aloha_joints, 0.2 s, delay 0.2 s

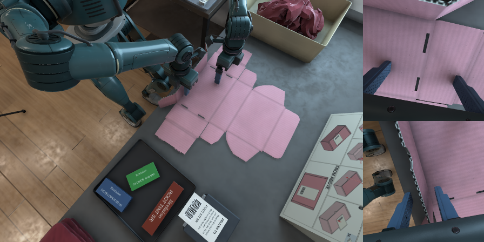R joints 108 14 -121 97 -73 63 -16, 431 -32 42, 0 0 -100, 100 1 0, 40. L joints 94 31 -109 86 95 -73 55, 514 153 15, 1 0 -100, -3 100 0, 110. Torso joints 321. Base. Camera 665 -313 652, -24 27 -93, 80 60 -3
[1.639, 0.539, -1.908, 1.494, 1.650, -1.271, 0.960, 1.00, 1.893, 0.240, -2.113, 1.699, -1.282, 1.091, -0.276, 0.36, 0.321, 0.000, 0.000, 0.000]

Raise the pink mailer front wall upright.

[1.627, 0.532, -1.916, 1.487, 1.643, -1.266, 0.949, 1.00, 1.864, 0.235, -2.125, 1.669, -1.297, 1.079, -0.294, 0.00, 0.320, 0.000, 0.000, 0.000]
